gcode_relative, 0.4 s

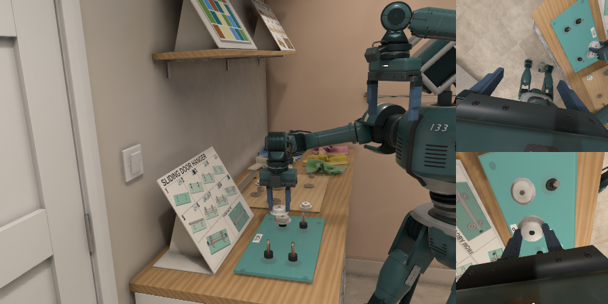R 496 -187 113, -1 1 -100, -75 67 1, 43. L 389 148 434, 0 0 -100, 0 -100 0, 110. Base. Camera 1085 823 570, -38 -90 -23, -92 40 -5

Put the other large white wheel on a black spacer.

T1 G91 G1 X61.7 Y65.0 Z0.2 A0.0 B0.0 C0.0 S34.5
